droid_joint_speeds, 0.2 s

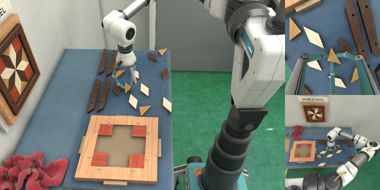R joints 91 59 -102 109 -96 78 -76, 452 -231 22, 0 0 -100, 60 -80 0, 27, tips 0 -20 199, 17 10 199, -18 10 199. Torso joints 340. Base. Camera 336 621 799, 4 -72 -70, -100 -4 -2

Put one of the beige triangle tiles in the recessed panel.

[0.00, 0.00, 0.00, 0.00, 0.00, 0.00, 0.00, 0.93, 0.000, 0.000, 0.000, 0.000, 0.000, 0.000, 0.000, 0.000, 0.000, 0.000, 0.000, 0.000, 0.00]
